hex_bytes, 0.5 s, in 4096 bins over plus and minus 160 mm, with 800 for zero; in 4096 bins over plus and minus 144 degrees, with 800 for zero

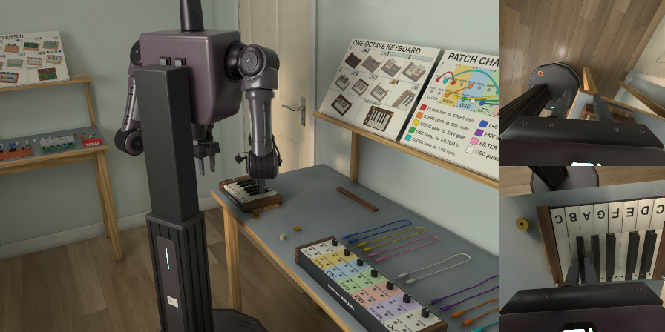R 16 752 1644, 0 100 0, -43 0 90, 10. L -208 726 1801, -1 100 0, 75 0 66, 43. Base. Camera 804, -1 37 93, 100 4 0

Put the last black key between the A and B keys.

8068037D3800802800C598008008008008008009B9800800800
